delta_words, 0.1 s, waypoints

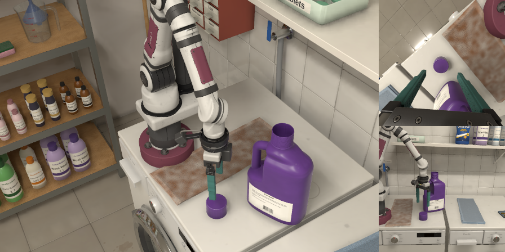R 13 910 804, 0 100 0, 24 0 97, 80. Camera 1025, -4 66 75, 100 6 0

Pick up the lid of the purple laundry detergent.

R left 2 down 33 near 2 ccw 5
